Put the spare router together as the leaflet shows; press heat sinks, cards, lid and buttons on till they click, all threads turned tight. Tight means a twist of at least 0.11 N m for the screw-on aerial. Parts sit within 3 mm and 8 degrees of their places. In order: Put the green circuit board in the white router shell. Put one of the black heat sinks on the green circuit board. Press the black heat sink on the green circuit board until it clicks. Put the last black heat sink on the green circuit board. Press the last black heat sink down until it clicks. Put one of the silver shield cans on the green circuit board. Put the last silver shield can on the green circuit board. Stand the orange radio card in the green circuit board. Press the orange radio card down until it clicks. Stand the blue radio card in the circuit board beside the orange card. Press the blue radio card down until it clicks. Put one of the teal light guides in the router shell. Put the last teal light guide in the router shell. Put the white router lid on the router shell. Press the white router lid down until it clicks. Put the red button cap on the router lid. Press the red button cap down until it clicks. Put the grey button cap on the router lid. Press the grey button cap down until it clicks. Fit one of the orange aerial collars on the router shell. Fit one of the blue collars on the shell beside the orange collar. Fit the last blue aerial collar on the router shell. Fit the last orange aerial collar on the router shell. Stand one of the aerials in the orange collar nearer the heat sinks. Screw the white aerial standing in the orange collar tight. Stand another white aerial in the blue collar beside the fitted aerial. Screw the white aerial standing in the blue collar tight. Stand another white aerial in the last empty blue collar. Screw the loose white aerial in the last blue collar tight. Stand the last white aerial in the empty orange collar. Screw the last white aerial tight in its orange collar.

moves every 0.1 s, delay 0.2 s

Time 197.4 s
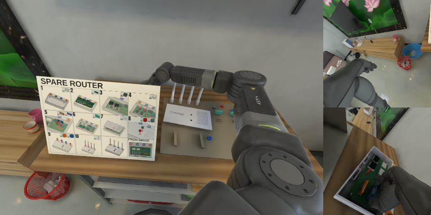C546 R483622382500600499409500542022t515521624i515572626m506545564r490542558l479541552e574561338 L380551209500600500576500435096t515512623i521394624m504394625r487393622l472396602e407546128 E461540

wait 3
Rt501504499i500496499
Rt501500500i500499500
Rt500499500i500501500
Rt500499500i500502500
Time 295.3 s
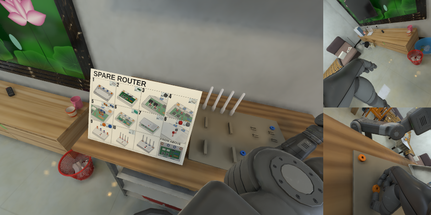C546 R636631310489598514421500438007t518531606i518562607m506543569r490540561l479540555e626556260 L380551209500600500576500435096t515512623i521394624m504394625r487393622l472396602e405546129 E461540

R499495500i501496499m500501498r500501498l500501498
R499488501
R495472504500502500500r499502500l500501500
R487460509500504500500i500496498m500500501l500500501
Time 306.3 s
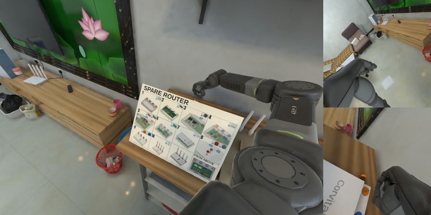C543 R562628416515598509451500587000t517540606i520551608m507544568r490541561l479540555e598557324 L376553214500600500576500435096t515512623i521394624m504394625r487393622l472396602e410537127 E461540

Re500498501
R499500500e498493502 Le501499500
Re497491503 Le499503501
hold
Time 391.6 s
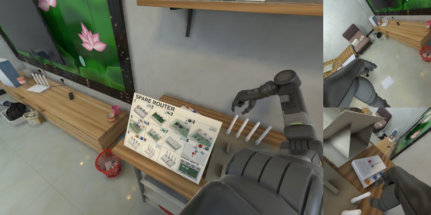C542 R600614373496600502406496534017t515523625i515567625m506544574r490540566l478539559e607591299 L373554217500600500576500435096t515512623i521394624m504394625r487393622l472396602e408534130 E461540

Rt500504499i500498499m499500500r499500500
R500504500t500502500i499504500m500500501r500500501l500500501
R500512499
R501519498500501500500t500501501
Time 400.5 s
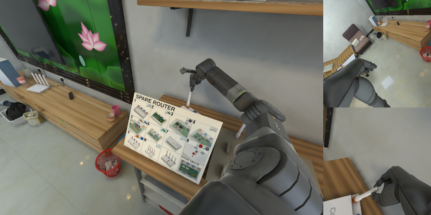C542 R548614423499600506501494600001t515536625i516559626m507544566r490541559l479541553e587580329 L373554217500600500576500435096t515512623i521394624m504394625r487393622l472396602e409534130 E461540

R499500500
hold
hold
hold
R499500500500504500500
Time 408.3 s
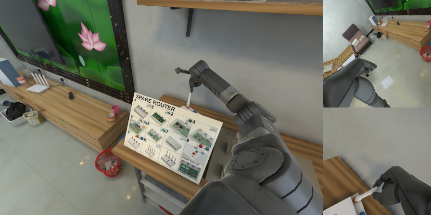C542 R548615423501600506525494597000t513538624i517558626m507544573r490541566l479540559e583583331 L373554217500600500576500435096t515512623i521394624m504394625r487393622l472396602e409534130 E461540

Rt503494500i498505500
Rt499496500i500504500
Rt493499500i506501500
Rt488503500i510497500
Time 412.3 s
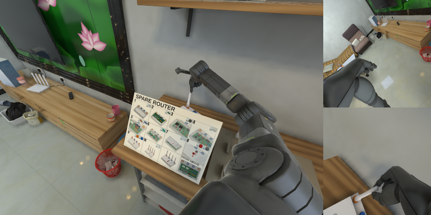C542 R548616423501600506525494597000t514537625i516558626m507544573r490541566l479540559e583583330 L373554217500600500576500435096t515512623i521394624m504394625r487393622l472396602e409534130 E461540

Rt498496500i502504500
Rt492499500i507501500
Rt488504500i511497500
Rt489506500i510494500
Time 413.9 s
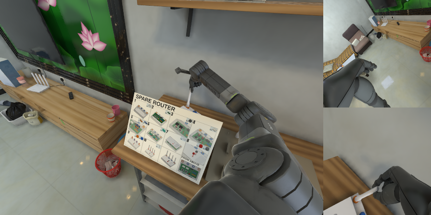C542 R548616423501600506525494597000t511539624i519558626m507544573r490541566l479540559e583583330 L373554217500600500576500435096t515512623i521394624m504394625r487393622l472396602e409534130 E461540

Rt504498500i499501500
Rt503496500i499504500
Rt503494500i499506500
Rt500495500
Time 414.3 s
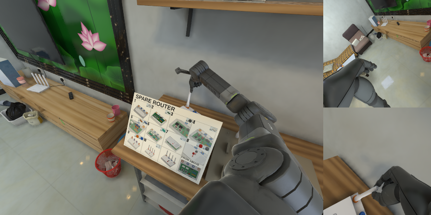C542 R548616423501600506525494597000t515537624i516559626m507544573r490541566l479540559e583583330 L373554217500600500576500435096t515512623i521394624m504394625r487393622l472396602e409534130 E461540

Rt494498500i504502500
Rt489502500i509498500
Rt488506500i511494500
Rt493507500i508493500
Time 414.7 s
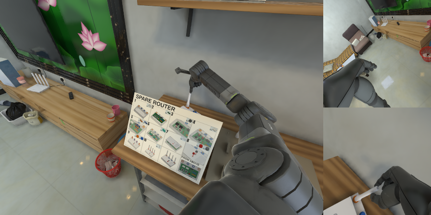C542 R548615423501600506525494597007t513532624i518563626m507544573r490541566l479540559e583583331 L373554217500600500576500435096t515512623i521394624m504394625r487393622l472396602e409534130 E461540

Rt501509500i501492499
Rt507511499i495489497
Rt510511498i494487496
Rt509505499i495491497
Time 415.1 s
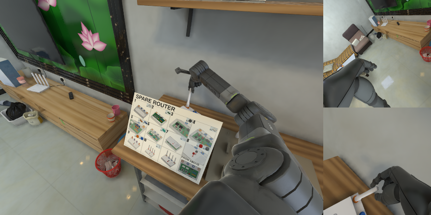C542 R548615423501600506525494597000t507542624i526556626m507544573r490541566l479540559e583583330 L373554217500600500576500435096t515512623i521394624m504394625r487393622l472396602e409534130 E461540

Rt509504499
Rt509505499
Rt509506498i496490496
Rt509507497
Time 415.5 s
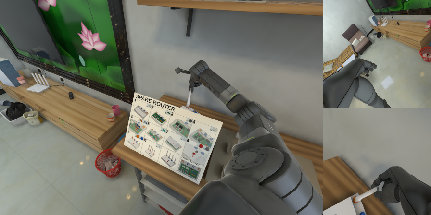C542 R548615423501600506525494597000t509541624i523556627m507544573r490541566l479540559e583583330 L373554217500600500576500435096t515512623i521394624m504394625r487393622l472396602e409534130 E461540

Rt509508496i496489495
Rt509510496
hold
R498499500t507510496
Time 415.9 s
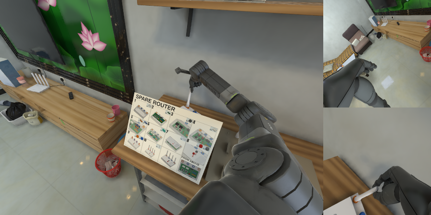C542 R548616423501600506525494597000t513539624i518557626m507544573r490541566l479540559e583583330 L373554217500600500576500435096t515512623i521394624m504394625r487393622l472396602e409534130 E461540

Rt501493502i498507502
Rt501490502i498510502
Rt500490501
Rt496494500i502505500
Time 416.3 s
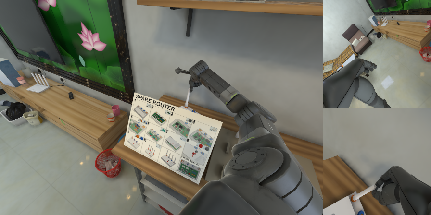C542 R548616423501600506525494597000t517540624i517556625m507544573r490541566l479540559e583583331 L373554217500600500576500435096t515512623i521394624m504394625r487393622l472396602e409534130 E461540

Rt490499500i507500500
Rt488504500i511496500
Rt490506500i510494500
Rt497508500i503493499
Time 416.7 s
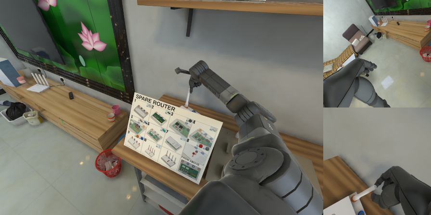C542 R548616423501600506525494597006t510532625i521562626m507544573r490541566l479540559e583583331 L373554217500600500576500435096t515512623i521394624m504394625r487393622l472396602e409534130 E461540

Rt505510499i497490498
Rt510512498i493487496
Rt511506499i495489497
Ri496492497
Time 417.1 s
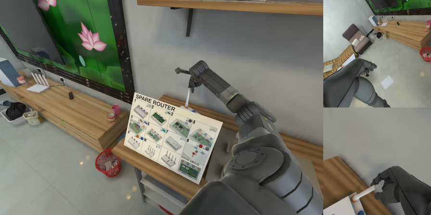C542 R548616423501600506525494597000t507542624i526557626m507544573r490541566l479540559e583583330 L373554217500600500576500435096t515512623i521394624m504394625r487393622l472396602e409534130 E461540

Ri498496498
Rt505502499
Rt506503498i498495498
Rt506504497i497495497
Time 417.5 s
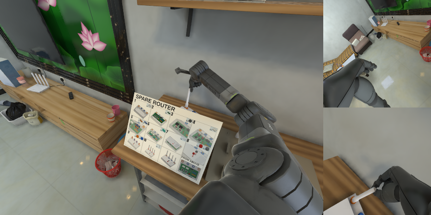C542 R548616423501600506525494597000t513545624i522552625m507544573r490541566l479540559e583583330 L373554217500600500576500435096t515512623i521394624m504394625r487393622l472396602e409534130 E461540

Ri497494497
Rt507505498
hold
Rt505492502i498508502
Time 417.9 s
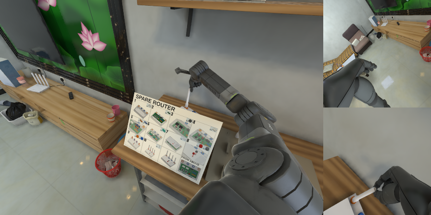C542 R548616423501600506525494597000t512544623i518551624m507544573r490541566l479540559e583583331 L373554217500600500576500435096t515512623i521394624m504394625r487393622l472396602e409534130 E461540

Rt505490502i497511502
Rt505489502i497511502
Rt500492501i500506501
Rt494497500i506502500
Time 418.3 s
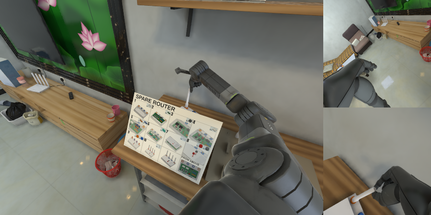C542 R548616423501600506525494597004t516534625i515562626m507544573r490541566l479540559e583583331 L373554217500600500576500435096t515512623i521394624m504394625r487393622l472396602e409534130 E461540

Rt489503500i510498500
Rt489506500i511495500
Rt494507500i506493500
Rt502509499i499491498
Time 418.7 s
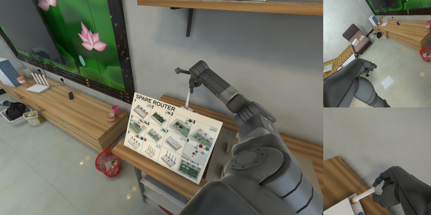C542 R548616423501600506525494597001t504535625i527560626m507544573r490541566l479540559e583583331 L373554217500600500576500435096t515512623i521394624m504394625r487393622l472396602e409534130 E461540

Rt509511499i495488497
Rt510511498i494488496
Rt509504499i497494498
Ri498496498
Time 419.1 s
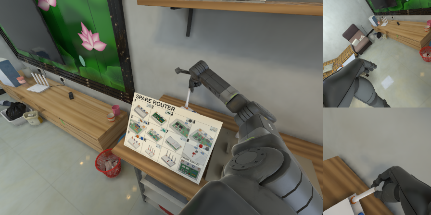C542 R548616423501600506525494597000t511546624i523551625m507544573r490541566l479540559e583583330 L373554217500600500576500435096t515512623i521394624m504394625r487393622l472396602e409534130 E461540

Rt505501499i498496498
Rt505502499i497496498
Rt506503498i497495498
hold
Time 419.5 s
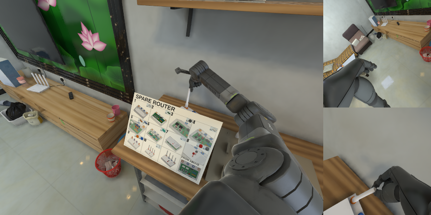C542 R548616423501600506525494597000t512545623i520551625m507544573r490541566l479540559e583583330 L373554217500600500576500435096t515512623i521394624m504394625r487393622l472396602e409534130 E461540

Rt508505497i498495497
hold
Ri499495498
Rt505502499i499499499
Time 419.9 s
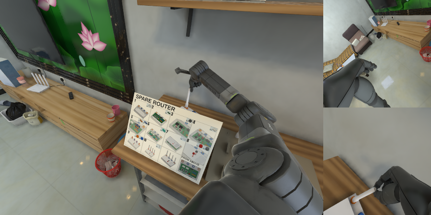C542 R548616423501600506525494597000t512543622i517551624m507544573r490541566l479540559e583583331 L373554217500600500576500435096t515512623i521394624m504394625r487393622l472396602e409534130 E461540

Rt505494501i498507501
Rt506489502i498512502
Rt505490502i498511502
Rt502492501
Rt500497501i501502501
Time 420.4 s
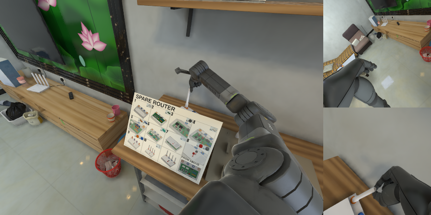C542 R548616423501600506525494597000t515536624i516559625m507544573r490541566l479540559e583583331 L373554217500600500576500435096t515512623i521394624m504394625r487393622l472396602e409534130 E461540

Rt498499500i501501500
Rt500501500i500500499
Rt500500499
Rt500499500i499500500m499500501r500499500l500499501
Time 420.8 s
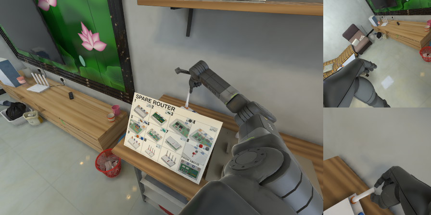C542 R548616423501600506525494597007t515532624i516563626m507544573r490541566l479540559e583583331 L373554217500600500576500435096t515512623i521394624m504394625r487393622l472396602e409534130 E461540

hold
Rt499503500i500496500
Rt500504500i501494500
Rt500505500
Rt500504500i500495500
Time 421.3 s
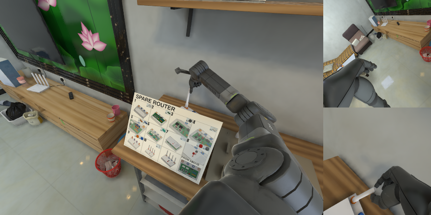C542 R548616423501600506525494597005t515532624i515561626m506544574r490540566l479539560e583583331 L373554217500600500576500435096t515512623i521394624m504394625r487393622l472396602e409534130 E461540

Rt500499500i500495500
Ri500495500
Rt501502500
Rt501508499i501495498m500500499r500500499l500501499
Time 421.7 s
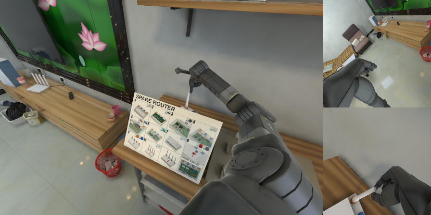C542 R548616423501600506525494597000t515534624i516555626m506544574r490540566l479539560e583583331 L373554217500600500576500435096t515512623i521394624m504394625r487393622l472396602e409534130 E461540

Rt501512497i502491496m500500497r500500497l500500497
Rt502514496i502490496l501500497
Rt502510497i501494498m500500497r500500497l501500497
Rt501505498i500497499m500500497r500500497l501501497
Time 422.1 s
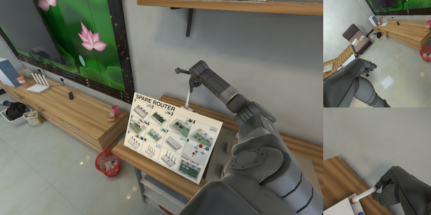C542 R548616423501600506525494597000t514538624i517549624m506544572r490540564l479539558e583583331 L373554217500600500576500435096t515512623i521394624m504394625r487393622l472396602e409534130 E461540

Rt501504499i500498499m500500497r500500497
Rm500500497l500501498
Rm500500497r500501498
Rt502506498i501496498
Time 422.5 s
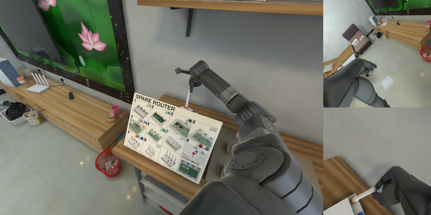C542 R548616423501600506525494597000t514539624i517550625m506544568r491540561l479540554e583583331 L373554217500600500576500435096t515512623i521394624m504394625r487393622l472396602e409534130 E461540

Rt502507498i501494498m500500498r499501498l500501499
Rt502508498i501493498m500501498l500501498
Rt501504499i500497499
Rr500501499l500499500
Rm500499501r500501500
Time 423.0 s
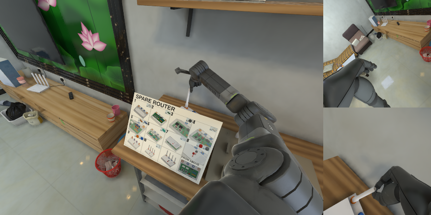C542 R548616423501600506525494597000t514539624i517550625m506545565r490541558l479541552e583583331 L373554217500600500576500435096t515512623i521394624m504394625r487393622l472396602e409534130 E461540

Rt502505499r500501501l500500501
Rt502506498i501496499
Rt502507498i501494499r500501500
Rt502508498i501493498m500501499r500500499l501500499
Rt502509497i501491497m500501498r500501498
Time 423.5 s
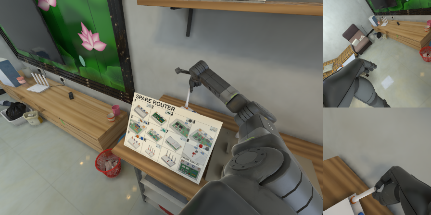C542 R548616423501600506525494597000t514540624i517550625m506544566r490542559l478541553e583583331 L373554217500600500576500435096t515512623i521394624m504394625r487393622l472396602e409534130 E461540

Rt502506498i501496498
Rm501500500
Ri501496498r500499501l500500501
Rm500499502
